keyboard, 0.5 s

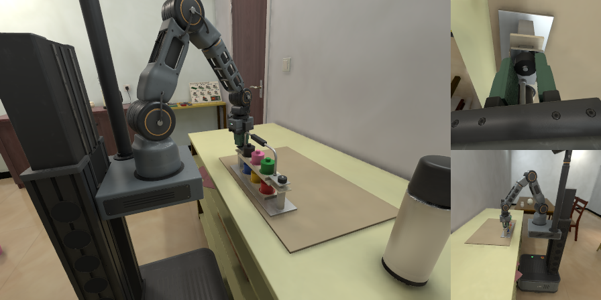R 59 293 820, 2 100 -3, 82 0 58, 25. Base. Camera 1181, -1 37 93, 100 4 0

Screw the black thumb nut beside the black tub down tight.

> a1 e50 z15
